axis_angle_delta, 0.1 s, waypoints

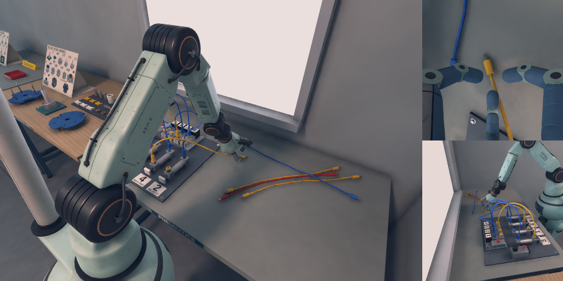R 569 -36 41, 49 -20 -85, -79 31 -53, 30, tips 0 -23 133, 20 12 133, -20 12 132. Base. Camera -120 -369 693, 65 46 -60, 57 -82 -1

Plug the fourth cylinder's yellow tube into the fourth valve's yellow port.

position: 0.4 1.1 0.2; rotation: 0.09 0.12 -0.99 16.8; gripper: 3.0; thumb: 0.0 0.0 0.0; index: 0.1 0.0 0.0; middle: 0.0 0.0 0.1
base: 0.0 0.0 0.0
